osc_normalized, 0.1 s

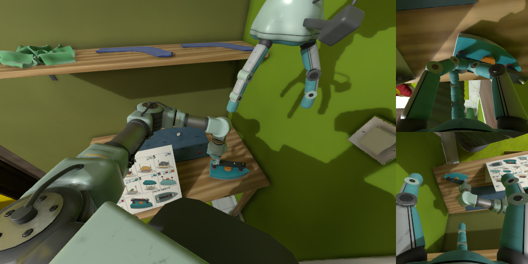R 383 25 586, 0 0 -100, 0 100 0, 142, tips 0 -82 147, 71 41 147, -71 41 147. L 506 122 117, 0 0 -100, 91 -43 -1, 16, tips 0 16 146, 9 10 138, 0 -18 141. Base. Camera 101 36 718, 65 30 -70, 42 -91 0

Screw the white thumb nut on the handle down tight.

[-0.002, -0.001, 0.001, 0.000, 0.000, 0.000, -1.00, 0.000, 0.000, 0.000, 0.000, 0.000, 0.000, 0.000, 0.000, 0.000, -0.002, 0.002, 0.009, 0.001, 0.000, 0.066, 0.60, 0.000, 0.025, 0.006, 0.031, -0.018, 0.012, -0.032, -0.017, 0.011, 0.000, 0.000, 0.000]
